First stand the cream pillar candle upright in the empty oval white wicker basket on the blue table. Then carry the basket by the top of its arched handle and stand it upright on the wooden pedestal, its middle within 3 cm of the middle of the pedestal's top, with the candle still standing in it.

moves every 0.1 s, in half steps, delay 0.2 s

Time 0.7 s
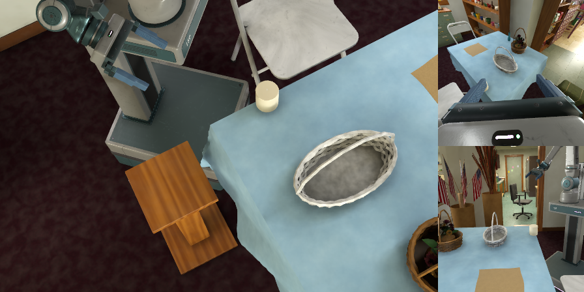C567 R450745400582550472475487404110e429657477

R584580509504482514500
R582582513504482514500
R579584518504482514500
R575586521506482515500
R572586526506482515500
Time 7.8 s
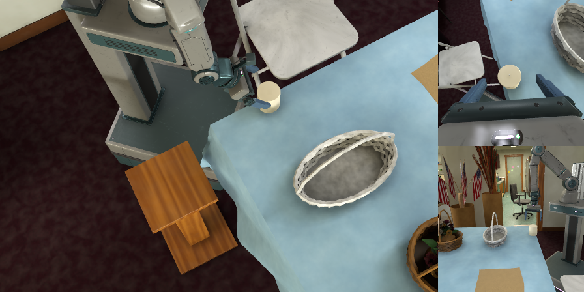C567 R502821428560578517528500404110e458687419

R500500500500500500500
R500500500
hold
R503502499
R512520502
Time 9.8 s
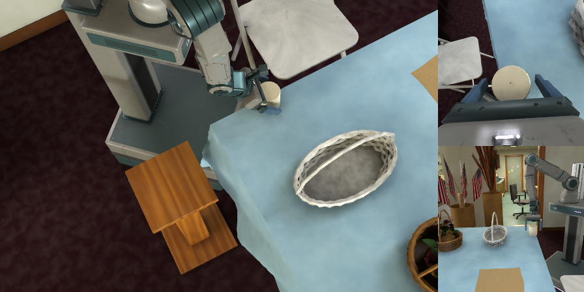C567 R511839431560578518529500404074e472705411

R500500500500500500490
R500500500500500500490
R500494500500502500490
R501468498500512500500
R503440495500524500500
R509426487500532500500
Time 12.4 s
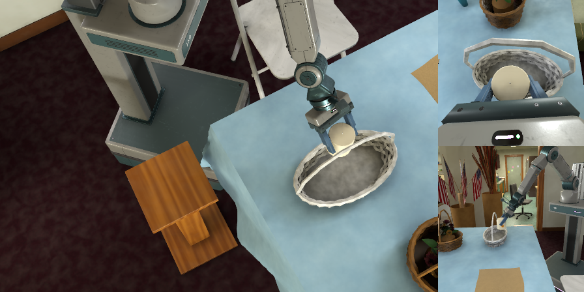C567 R555816382538578451421500439067e506699456

hold
hold
R498500499
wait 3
R504516484
R509536471500502500500e523542483
R510554469e534558489
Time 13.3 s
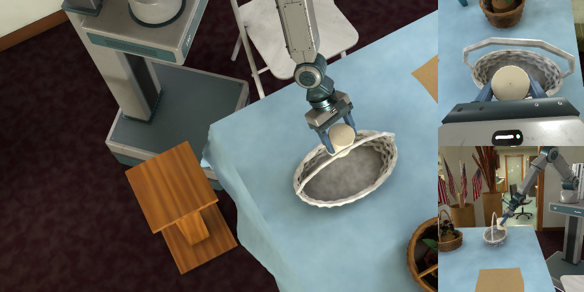C567 R555816381539578451421500439067e506700455

R510556478e535560499
R505552487e530556503
R503546490e527552508
R502538496e524544511
R501532498e519538511
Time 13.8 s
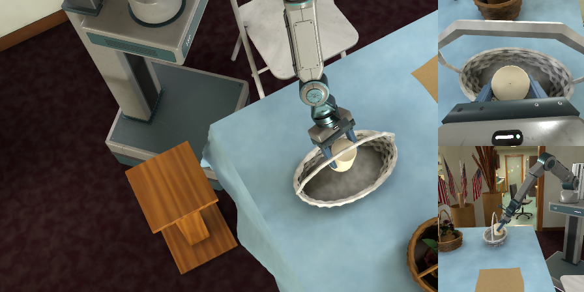C567 R557830375538578451421500439067e514715454

R499524497e515530510
R501516498e511522508
R502506501
hold
hold
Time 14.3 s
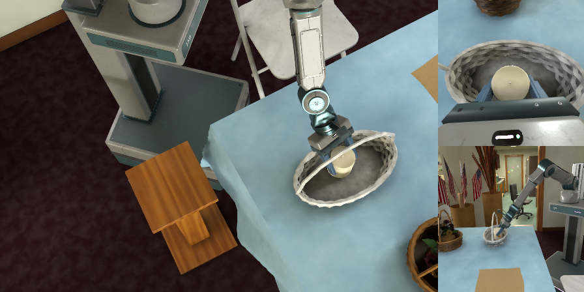C567 R558837374538578450421500439067e518722456

R500500500
hold
hold
hold
R500498500
hold
hold
hold
R500500500500500500519
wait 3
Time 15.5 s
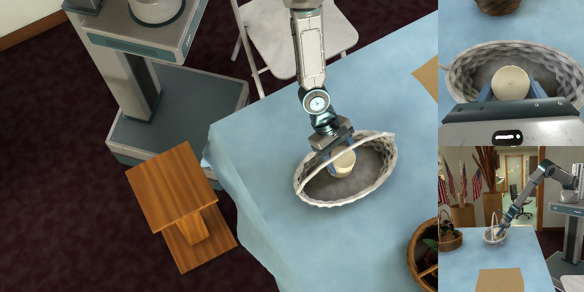C567 R558837374538578450421500439084e518722456

R495494504500500500506
R483472518499498502500e502478533
R473446533496496503500
R469422545492488507500
R468412542490480510500
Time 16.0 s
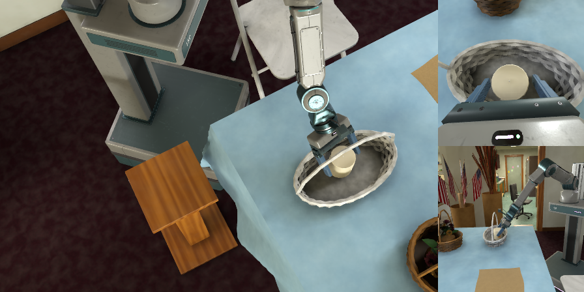C567 R556833377538578450421499438092e518717462

R474418531486472513500
R482430520484468516478
R492442511483468518500
R494448503481468517500
R497456501482468515500
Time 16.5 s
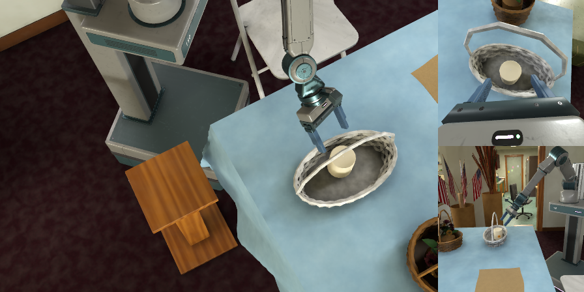C567 R549812385541576450438483424070e512701474

R500460500484468516500
R500464496484468516500
R501466494482468515500
R502470492482468515500
R503472490481468517500
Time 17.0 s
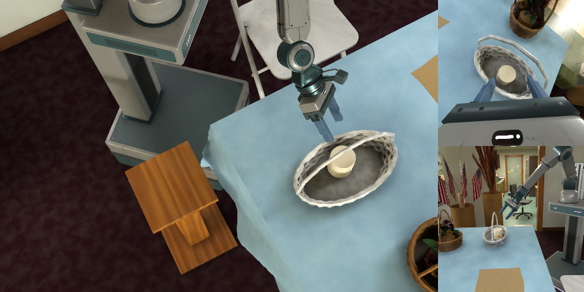C567 R549801385544575451467463413070e510697479

R505474487482468515500
R507476488482468515500
R508478486484468516500
R507480483484468516500
R508482481482468515500
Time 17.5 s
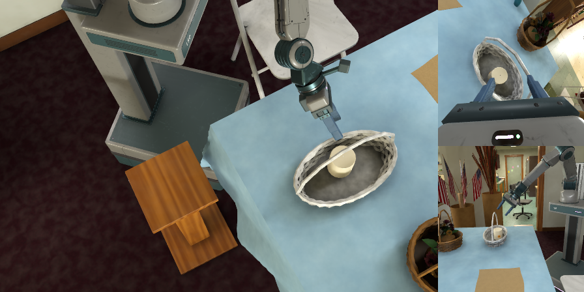C567 R550794382548574452499446416070e510697480

R508484481482468515500
R509486484484470516500
R506486485486474513500
R505492491492484507500
R502498496
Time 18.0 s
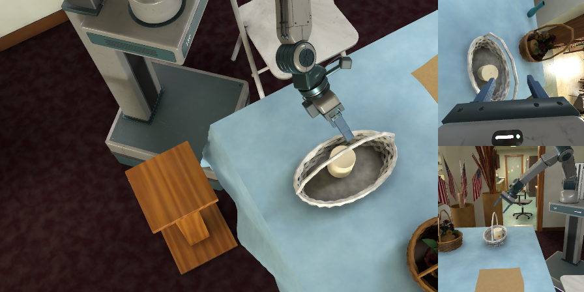C567 R552790378550574455531436429070e511699478

hold
hold
R515522485e516528491
R530542473
R535552469
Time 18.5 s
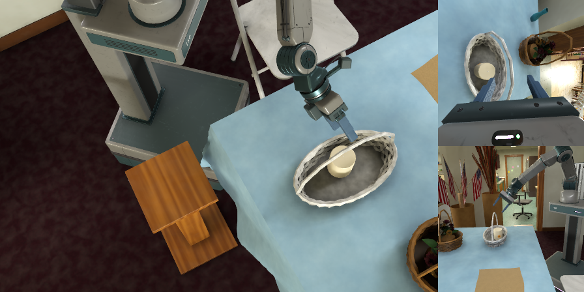C567 R553790376551574455535435432070e512701477

R530544473
R523534478
R519526483
R509514491
hold
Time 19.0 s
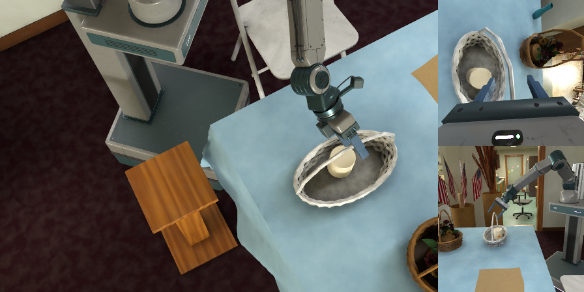C567 R561802369551574456535435432070e517712470

hold
hold
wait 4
R502498501
hold
hold
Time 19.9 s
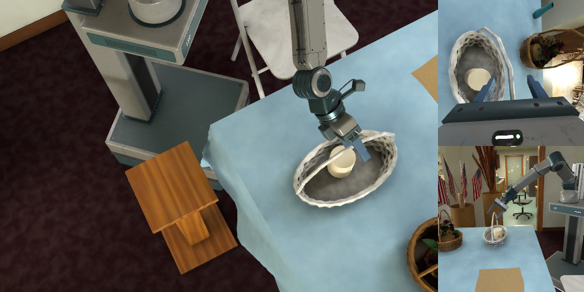C567 R561802369551574456535435432070e517712470

hold
R498500499500500500460
R498500499500500500460
R500500500500500500460
R500500500500500500470
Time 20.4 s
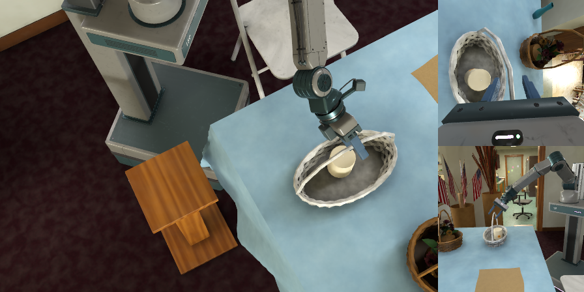C567 R561802369551574456535435432030e517712470

hold
hold
R499490502
R499470502
R500450500
R498444499e485468510
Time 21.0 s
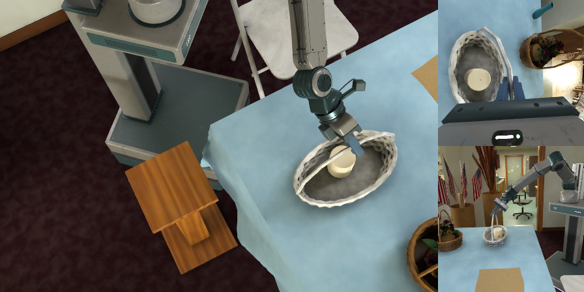C567 R561801369550574456535436432009e516710470

R498456499
R500478500
hold
hold
R499496502
